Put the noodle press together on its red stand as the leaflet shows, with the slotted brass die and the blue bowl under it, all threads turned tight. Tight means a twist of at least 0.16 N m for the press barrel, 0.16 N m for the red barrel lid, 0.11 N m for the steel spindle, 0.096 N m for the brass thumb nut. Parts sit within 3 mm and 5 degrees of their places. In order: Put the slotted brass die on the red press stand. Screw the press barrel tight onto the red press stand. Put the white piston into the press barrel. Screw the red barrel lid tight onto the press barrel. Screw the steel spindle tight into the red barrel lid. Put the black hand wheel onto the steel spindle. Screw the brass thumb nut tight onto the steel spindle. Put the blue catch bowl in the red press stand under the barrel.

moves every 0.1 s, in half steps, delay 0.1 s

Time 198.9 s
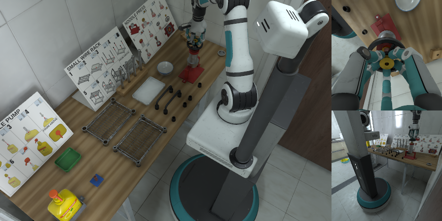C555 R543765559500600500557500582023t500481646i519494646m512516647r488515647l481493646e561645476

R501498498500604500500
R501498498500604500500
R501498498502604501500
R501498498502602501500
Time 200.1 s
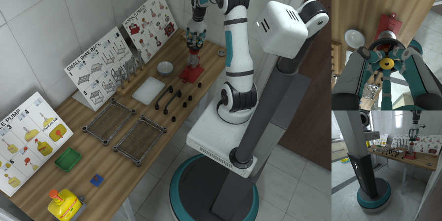C555 R543765559500600500538500407023t500481646i519494646m512516647r488515647l481494646e561645476

Rt500507497i489503495m491491495r508490494l510505495
R501498498500498500500t500503499i496501498m497497498r503496498l504502498
Rt500499500i501500500m500500499r499500500l499500500
R501498498500498500500m500501500
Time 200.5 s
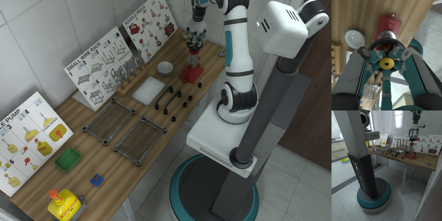C555 R543765559500600500538500407024t500480646i519494647m513517647r488516647l480493647e561645476

R501498498500494500500t500499500r500500499
R501498498500486500500t500499500i501500500m500501500r500501500l499500500
R500498497500460500500t500497500i502499500m502502500r499502500l498499500
R500498497502432501500t500496499i504498499m503503499r498504499l496499499
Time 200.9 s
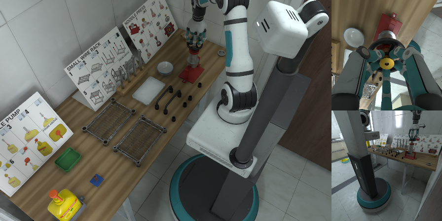C555 R543765559500600500546500411028t500479646i521494647m513518647r486517647l479493647e561645477

R501498498502412501500i504498499r498503499
R503498497500402500500t500499500i502499500r498503500l498499500
R503498497500398500500t500499500
R501498498500396500500t500499501r500501500
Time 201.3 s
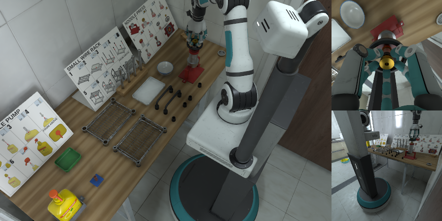C555 R543765559500600500591500459035t500475646i525492646m516521646r484521647l476492646e561645476

R501498498500396500500
R501498498502396501500
R503498497502396501500
R503498497500396500500
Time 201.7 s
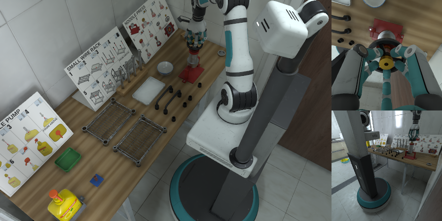C555 R543765559499600500593500536036t500474647i524492646m516521646r485521647l475492646e561645476

R500498497500398500500
R500498497500398500500
R501498498500396500500
R501498498500396500500
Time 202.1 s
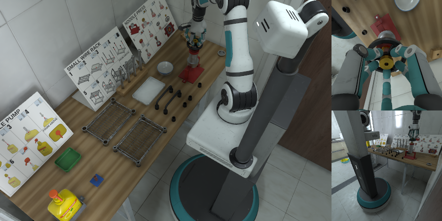C555 R543765559500600500541500591036t500474647i524492646m516521646r485521647l475492646e561645476

R501498498502396501500
R503498497502396501500
R503496497501396498500m499500500
R501496498501396498500
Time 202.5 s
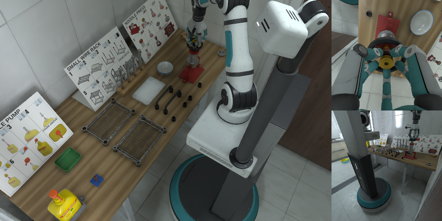C555 R543765559499600500465500593036t500474647i524492646m516521646r485521647l475492646e562645476

R500498497500398500500
R501500496500398500500
R503498497500396500500
R501498498500396500500
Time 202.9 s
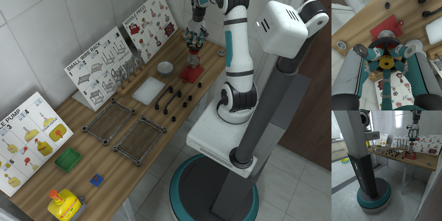C555 R543765559500600500409500542036t500474647i524492646m515521646r485521647l475492646e561645476

R501498498500396500500
R501498498500396500500
R501498498501396498500
R501498498503398500500
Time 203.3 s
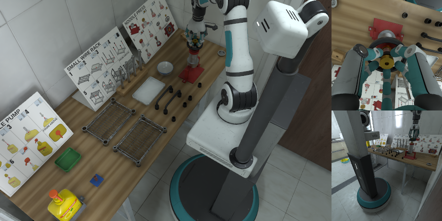C555 R543765559500600500406500465036t500474647i524492646m515521646r485521647l475492646e561645477

R500496497502398501500
R501496496500396500500
R503498497500396500500
R501498498500396500500
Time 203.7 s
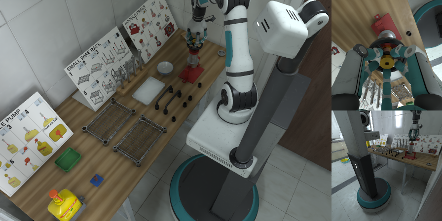C555 R543765559500600500458500409036t500474647i524492646m515521646r485521647l475492646e561645476

R501498498500416500500
R501498498500458500500
R503498497500488500500
hold
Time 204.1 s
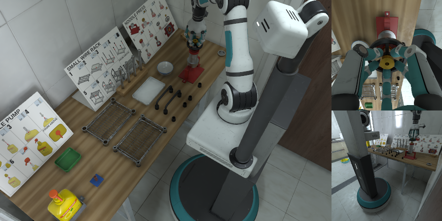C555 R543765559500600500505500400036t500474647i524492646m515521646r485521647l475492646e561645476

hold
Rt500503500i497501500m499498500r502497500l502501500
R500498497502502501500t500505500i496501500m498496500r503496500l504502500
Rt500505500i496501500m498496500r503496500l504502500
R501498498500502500500t500505500i495501500m497496500r503496500l505502500
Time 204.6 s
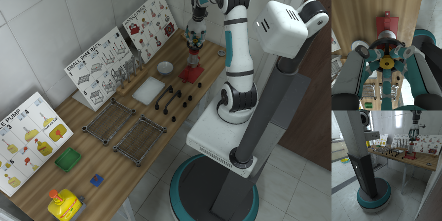C555 R543765559499600500505500400030t500478647i522493647m514519646r487519647l478493647e561645476

R501498498500506500500t500501500i495502500m497496500r503496500l505501500
R501498498500514500500i498501500m499500500r500499500l505501500
R503498497500540500500t500502499i498501499m499498499r502497498l501500499
R501500498500568500500t500507497i493503496m496494496r505493496l506502496
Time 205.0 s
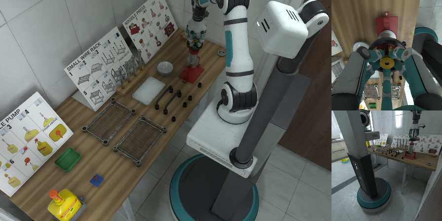C555 R543765559500600500496500400027t500479647i520493648m513518647r487518648l481494647e561645476

R501500498500588500500t500510496i488504494m493490494r508489494l511504494
R501498498500598500500t500511495i485505492m491488493r509486492l514504493
R500498497500602500500
R500498497500604500500i486506492m491489493
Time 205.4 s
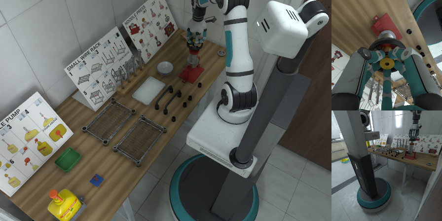C555 R543765559500600500434500425024t500481647i518493647m512516646r489517647l482495646e561645476

R500498497500604500500i487507492
R500498497500604500500l513503493
R500498497500604500500
R500498497500604500500
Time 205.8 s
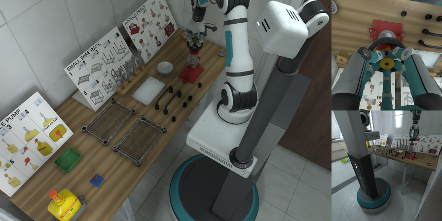C555 R543765559500600500400500493024t500480647i518493646m512516646r488517647l482494646e561645476

R501498498499604502500
R501498498499604502500
R500498497500604500500
R500498497500604500500
